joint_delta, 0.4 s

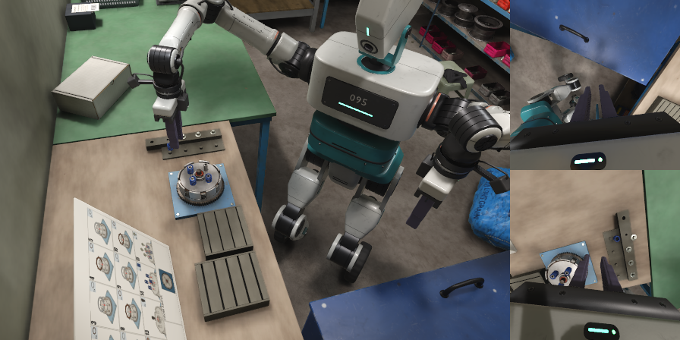R joints -32 122 36 94 -63 87 -92, 443 -404 115, 1 1 -100, -91 -40 -1, 28. L joints 142 48 -116 102 -55 98 -51, 400 249 206, 0 0 -100, 99 -17 0, 20. Torso joints 277. Base. Camera 989 171 855, -58 -33 -74, -54 84 5

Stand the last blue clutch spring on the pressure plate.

R576413429506445533603500 L500500500500500500500500
